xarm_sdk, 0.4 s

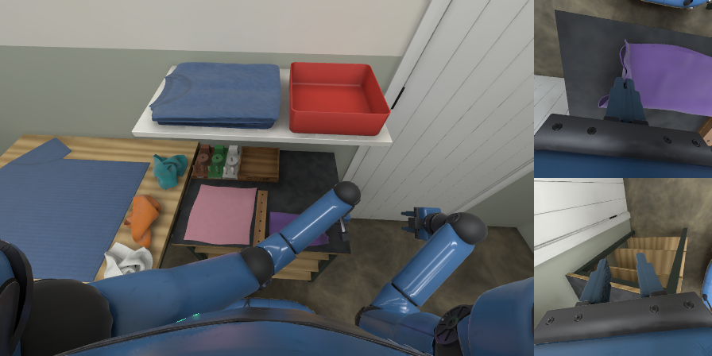R 434 -460 111, 48 0 -88, -88 0 -48, 38. L 426 -192 55, 0 5 -100, 4 100 4, 3. Head 3 54. Camera 103 4 794, 58 3 -81, 5 -100 0
right.set_servo_cartesian([434.4, -460.0, 110.8, -151.5, -0.2, -89.9])
right.set_gripper_position(348)
left.set_servo_cartesian([425.7, -192.4, 55.0, 177.4, -0.4, 177.7])
left.set_gripper_position(23)
head.move(2.9, 54.4)

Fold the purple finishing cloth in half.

right.set_servo_cartesian([434.3, -460.1, 110.6, -151.5, -0.2, -89.9])
left.set_servo_cartesian([426.8, -171.5, 75.6, 178.5, -0.2, 177.7])
left.set_gripper_position(30)
head.move(3.1, 54.4)
